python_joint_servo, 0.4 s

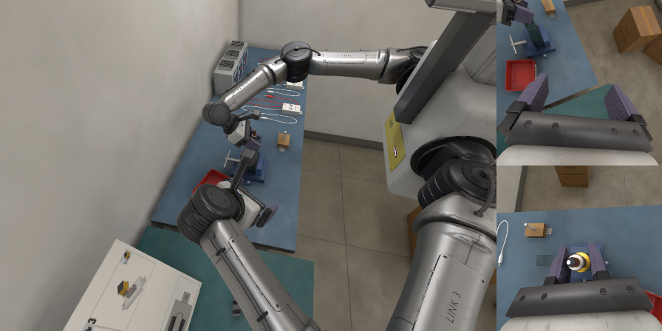R joints 86 1 -104 60 127 -111 46, 482 7 165, -72 -19 -67, -25 97 0, 31. L joints 85 72 -84 109 136 -82 100, 412 294 280, -31 -68 -67, -91 41 0, 94. Torso joints 337. Base. Camera 361 558 735, 16 -61 -78, -96 -29 3
right.servo_j([1.494, 0.025, -1.814, 1.041, 2.211, -1.934, 0.796])
right.gripper.move(0.031)
left.servo_j([1.485, 1.259, -1.468, 1.901, 2.378, -1.429, 1.738])
left.gripper.move(0.094)
torso.move(0.337)
base.move(0.000, 0.000, 0.000)

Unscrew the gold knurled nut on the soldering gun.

right.servo_j([1.640, -0.152, -2.078, 1.127, 1.969, -1.972, 0.110])
right.gripper.move(0.000)
left.servo_j([1.480, 1.259, -1.470, 1.902, 2.376, -1.424, 1.734])
torso.move(0.340)
